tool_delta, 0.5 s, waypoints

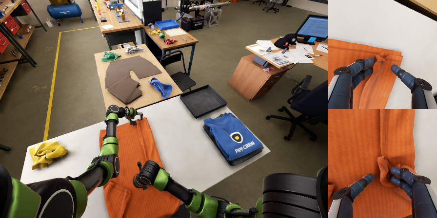R -85 818 132, 17 97 18, 90 -23 37, 37, tips 0 -28 145, 12 27 147, -12 27 146. L -199 828 537, 29 95 13, 82 -32 47, 37, tips 0 28 145, 12 -27 146, -12 -27 147. Base. Head 0 52. Camera 867, 0 79 62, 100 0 0

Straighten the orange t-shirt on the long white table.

R509520458513508501501t500499501i500500500m500500500 L491496443515503500501t500501500i500499500m500500500 B500500500 E500500
